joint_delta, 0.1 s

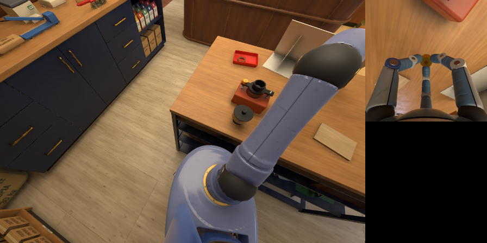R joints 21 36 -27 77 16 70 -25, 483 -326 111, 1 0 -100, 92 -40 1, 19, tips 0 -18 146, 15 9 146, -15 9 146. Torso joints 462. Base. Head 8 62. Camera 4 160 627, 47 6 -88, 14 -99 0

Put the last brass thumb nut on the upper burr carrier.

R442443496525476531556485t500511494i486491492m513493493 B500500500 E499500
